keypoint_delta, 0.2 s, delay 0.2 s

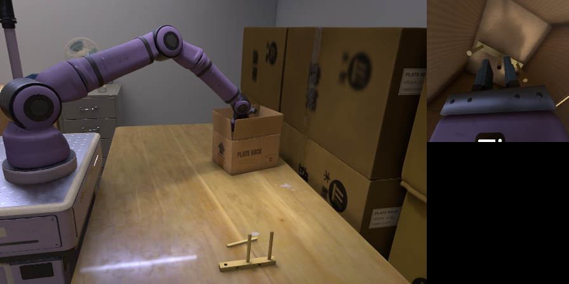R 151 477 1374, 17 94 31, 88 0 -47, 24. Camera 605, 1 34 94, 100 -2 0

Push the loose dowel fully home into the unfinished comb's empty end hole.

R500402498500500500500500500
